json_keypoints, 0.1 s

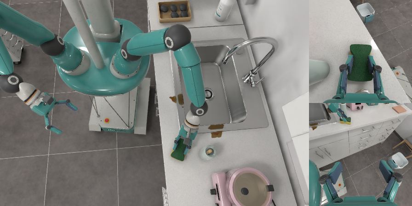R 453 -5 1125, 35 67 -65, 93 -31 18, 96. L 500 458 943, 62 -21 -76, -32 -95 0, 40. Camera 646 341 1920, -35 -2 -94, -7 100 1
{"right": {"points": [410.7, -86.0, 1203.3, 398.5, 12.6, 1114.5, 506.8, -22.9, 1135.9]}, "left": {"points": [426.0, 482.9, 1033.8, 490.8, 429.5, 943.0, 509.8, 486.2, 942.9]}}

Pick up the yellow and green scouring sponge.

{"right": {"points": [411.3, -85.8, 1203.2, 399.1, 12.8, 1114.4, 507.4, -22.7, 1135.8]}, "left": {"points": [414.7, 483.3, 1049.6, 479.5, 430.5, 958.7, 498.0, 485.5, 958.5]}}
